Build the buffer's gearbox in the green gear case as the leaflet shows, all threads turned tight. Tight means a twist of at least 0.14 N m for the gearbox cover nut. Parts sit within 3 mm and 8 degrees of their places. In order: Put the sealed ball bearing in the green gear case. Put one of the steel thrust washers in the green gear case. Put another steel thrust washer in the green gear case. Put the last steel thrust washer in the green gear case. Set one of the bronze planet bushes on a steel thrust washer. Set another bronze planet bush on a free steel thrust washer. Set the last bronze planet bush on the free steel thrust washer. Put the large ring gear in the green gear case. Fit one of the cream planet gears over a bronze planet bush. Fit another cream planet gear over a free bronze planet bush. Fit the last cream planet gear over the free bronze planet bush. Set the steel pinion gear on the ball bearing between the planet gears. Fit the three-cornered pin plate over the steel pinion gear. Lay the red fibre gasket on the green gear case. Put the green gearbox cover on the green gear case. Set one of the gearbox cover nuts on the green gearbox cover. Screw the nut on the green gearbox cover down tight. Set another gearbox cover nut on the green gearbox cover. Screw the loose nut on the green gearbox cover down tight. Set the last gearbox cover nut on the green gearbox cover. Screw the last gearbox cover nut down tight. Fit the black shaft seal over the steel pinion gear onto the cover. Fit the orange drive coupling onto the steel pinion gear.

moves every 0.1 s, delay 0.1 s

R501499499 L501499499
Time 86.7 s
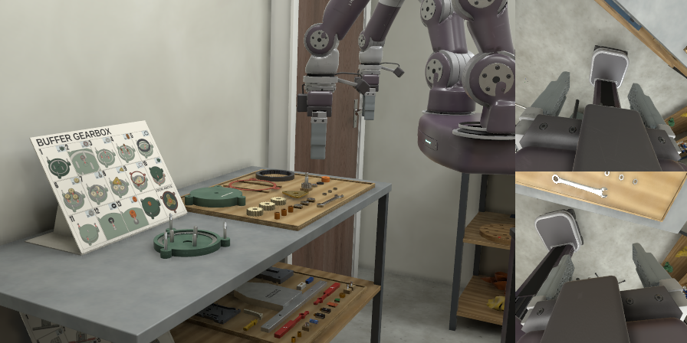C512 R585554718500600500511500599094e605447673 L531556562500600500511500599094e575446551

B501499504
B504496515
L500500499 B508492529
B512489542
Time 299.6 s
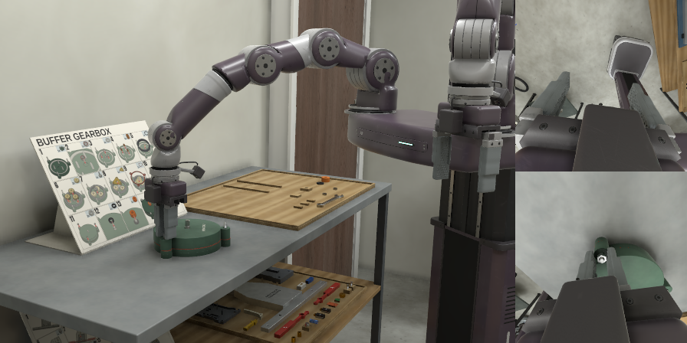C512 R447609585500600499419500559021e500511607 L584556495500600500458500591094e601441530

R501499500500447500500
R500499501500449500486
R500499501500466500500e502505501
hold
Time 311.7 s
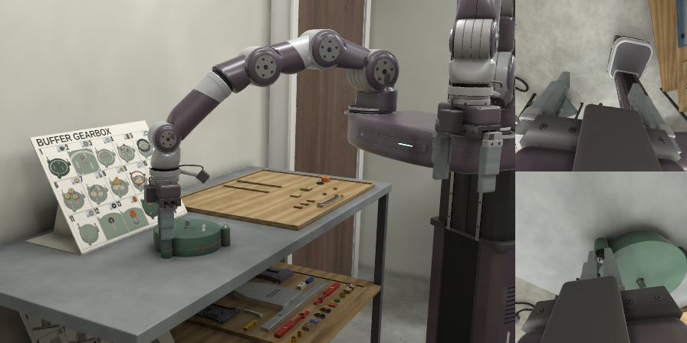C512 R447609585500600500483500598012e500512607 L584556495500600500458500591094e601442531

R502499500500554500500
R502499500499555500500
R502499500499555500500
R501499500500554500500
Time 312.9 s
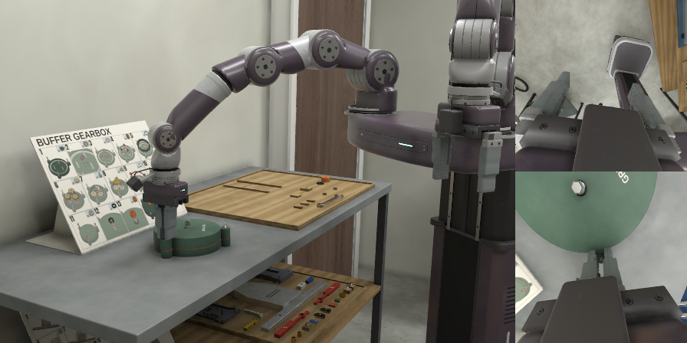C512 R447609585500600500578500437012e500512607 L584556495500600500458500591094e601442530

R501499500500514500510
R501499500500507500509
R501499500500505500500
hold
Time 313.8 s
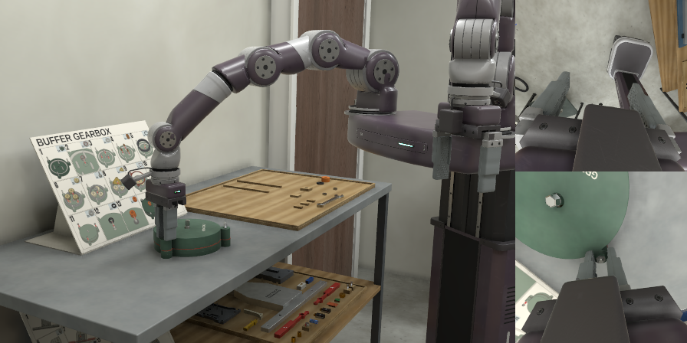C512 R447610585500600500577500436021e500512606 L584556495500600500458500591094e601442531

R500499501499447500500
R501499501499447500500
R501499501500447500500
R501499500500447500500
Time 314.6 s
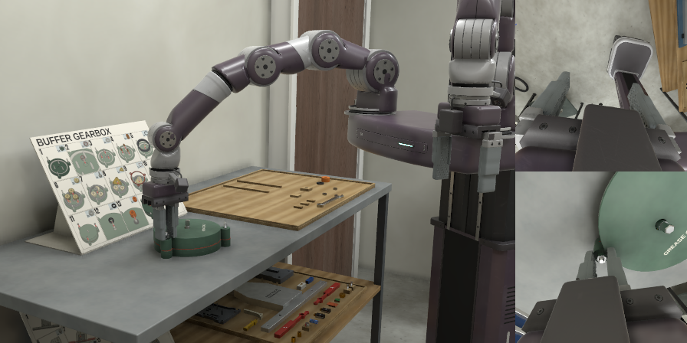C512 R447609585500600500566500575021e499512606 L584556495500600500458500591094e601442531

R501499501500446500500
R501499501500446500500
R501499500500446500500
R501499500500445500500
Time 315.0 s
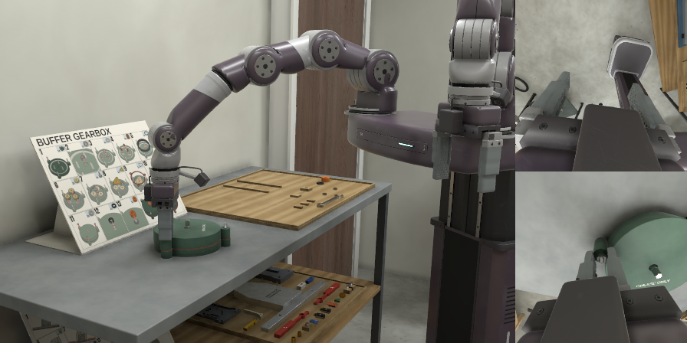C512 R447609585499600500479500598021e499511606 L584556495500600500458500591094e601442531

R501499501500446500500
R501499501500447500500
R501499501500446500500
R501499501500446500500
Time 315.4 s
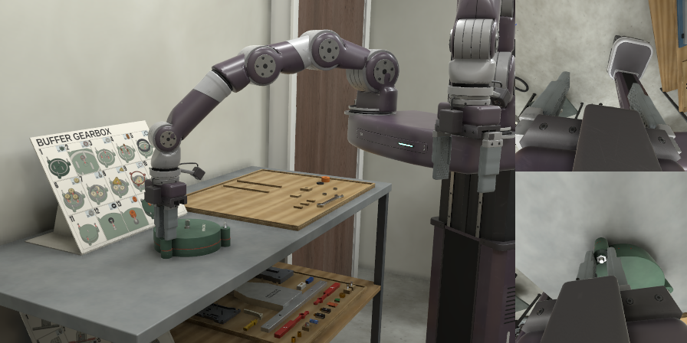C512 R447609585499600500420500560021e499511607 L584556495500600500458500591094e601442531

R501499501500446500500
R501499500500450500486
R501499500500467500500
R501499501500488500500
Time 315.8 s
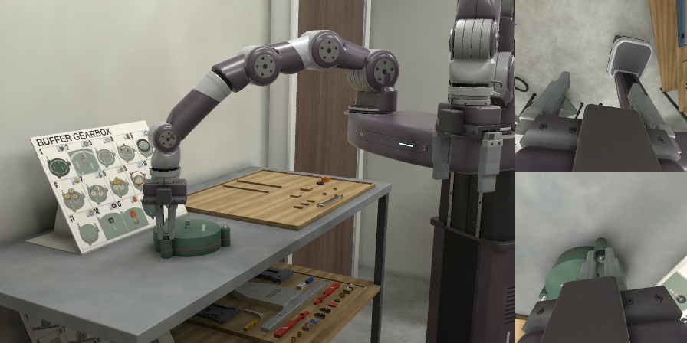C512 R447609585500600500401500487012e499511607 L584556495500600500458500591094e601442531

R501499501500518501500
R501499501500543500500
R501499501500553500500
R501499501500555500500
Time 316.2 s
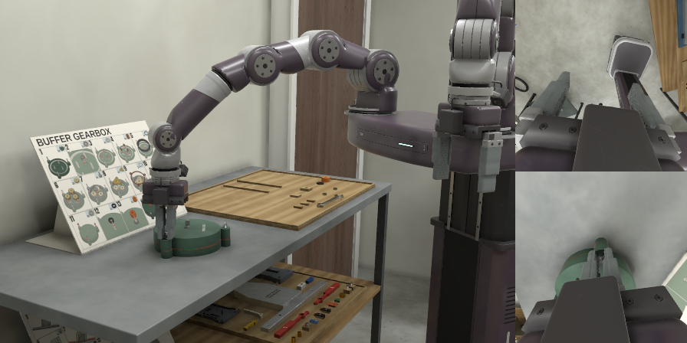C512 R447609585500600500403500524012e499511607 L584556495500600500458500591094e601442531

R501499501500554500500
R501499501500555500500
R501499501500554500500
R501499501500554500500
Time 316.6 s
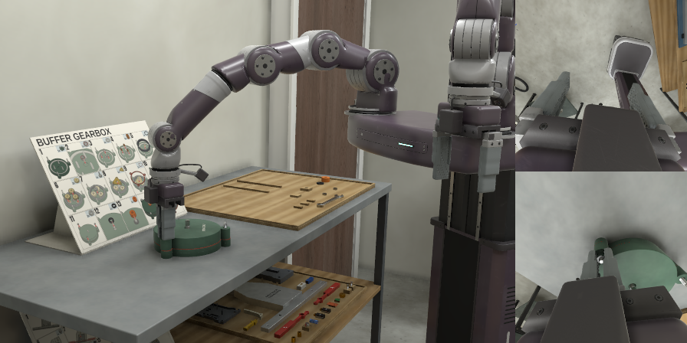C512 R447609585500600500462500592012e499511606 L584556495500600500458500591094e601442531

R501499501500555500500
R501499500500554500500
R501499500500554500500
R501499500500554500500
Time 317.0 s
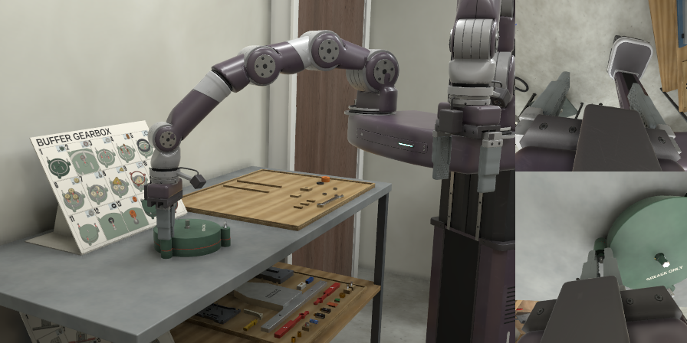C512 R447609585500600500535500594012e499511606 L584556495500600500458500591094e601442531

R501499500500554500500
R501499500500554500500
R501499500500554501500
R501499500500553501500
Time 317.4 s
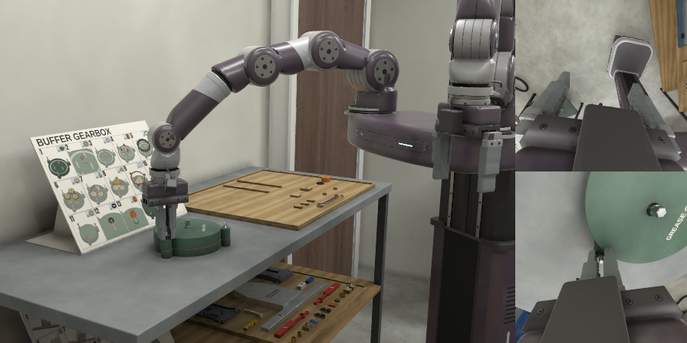C512 R447610585500600500593500538012e499512606 L584556495500600500458500591094e601442531

R501499500500555501500
R501499500500553500500
R501499500500549500500
R501499500500543500500
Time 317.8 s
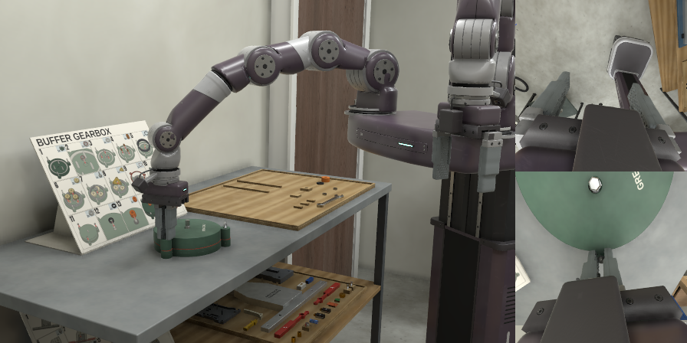C512 R447610585500600500587500450012e499511606 L584556495500600500458500591094e601442531

R501499500500528500500
R501499500500514500510
R501499500500507500509
R501499500500505500500
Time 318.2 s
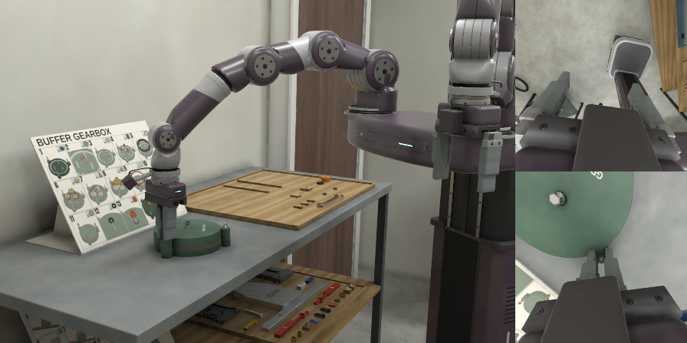C512 R447610585500600500569500428022e499511606 L584556495500600500458500591094e601442530

hold
hold
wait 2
R500499501500477500500
R500499501500454500500
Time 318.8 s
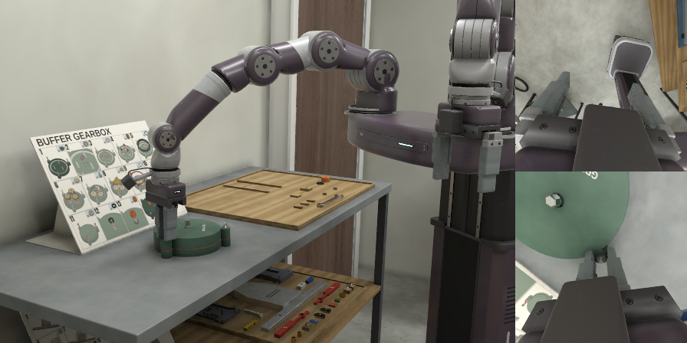C512 R447610585500600500571500429021e499511606 L584556495500600500458500591094e601442531

R501499501500447500500
R501499501499446500500
R501499501499446500500
R501499501500447500500
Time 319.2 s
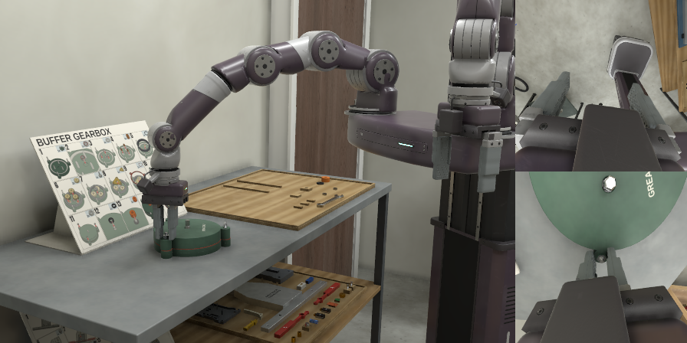C512 R447609585500600500600500492021e499511606 L584556495500600500458500591094e601442531

R501499500500446500500
R501500500500446500500
R501500501500446500500
R501499501500446500500
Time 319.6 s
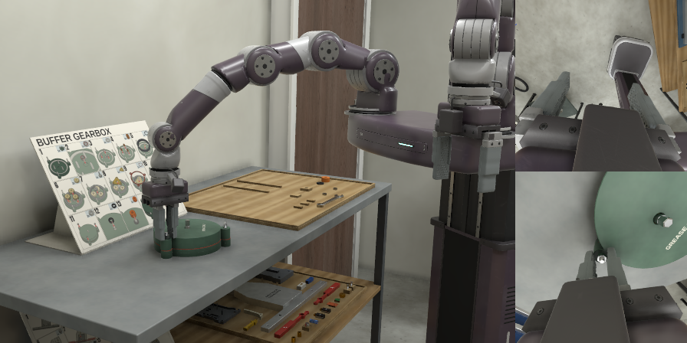C512 R447610585500600500566500575021e499511606 L584556495500600500458500591094e601442530

R501499501500447500500
R501499501500447500500
R501499501500447500500
R501499501500447500500
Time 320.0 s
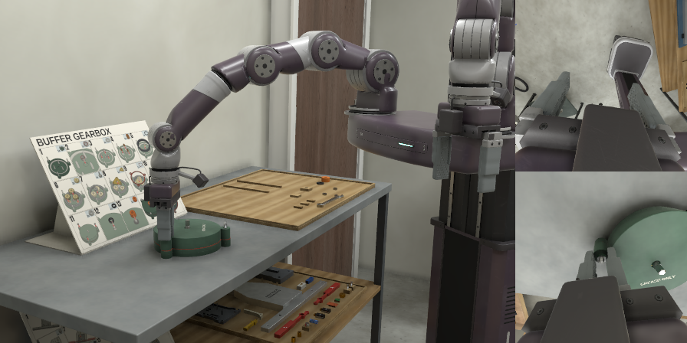C512 R447610585500600500499500600021e499511606 L584556495500600500458500591094e601442530

R501499500500447500500
R501499500500446500500
R501499501500446500500
R501499501500446500500
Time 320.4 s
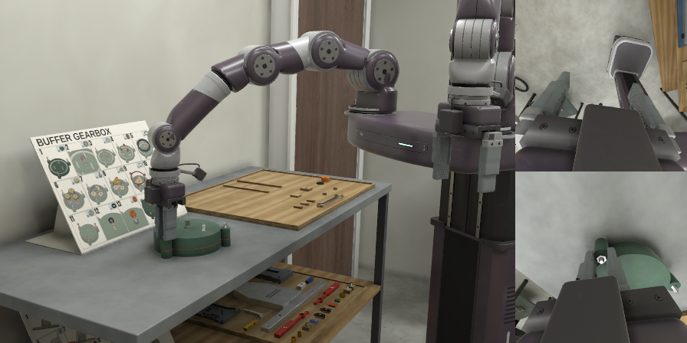C512 R447610585500600500419500559021e499511606 L584556495500600500458500591094e601442531

R501499501500447500500
R501499501500450501486
R501499500500467501500
R501499500500485500500
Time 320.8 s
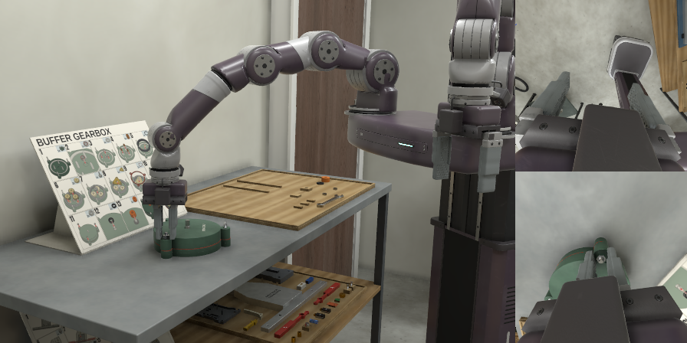C512 R447610585500600500400500493013e499511607 L584556495500600500458500591094e601442531

R501499500500495500500
hold
hold
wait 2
R501499500500523500500
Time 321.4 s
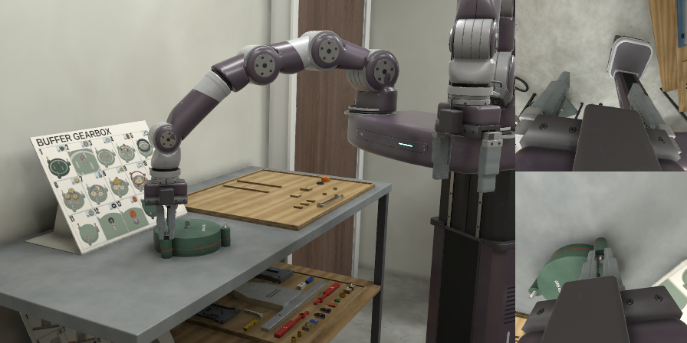C512 R447610585499600500402499479012e499511606 L584556495500600500458500591094e601442530

R501499500500546500500
R501499500500553500500
R501499500500554500500
R501499500499554500500
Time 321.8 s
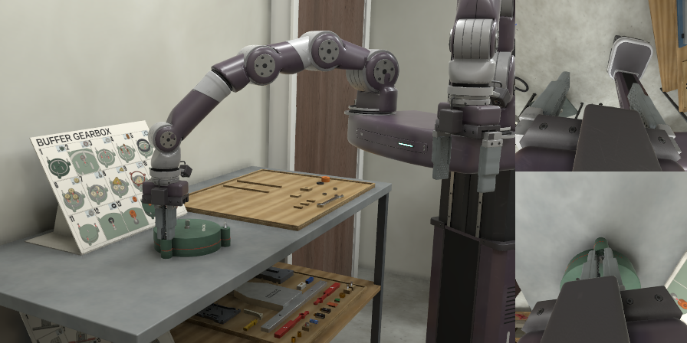C512 R447610585500600500406500535012e499511606 L584556495500600500458500591094e601442530

R501499500499555500500
R501500500500554500500
R501500500500555500500
R501500500500555500500
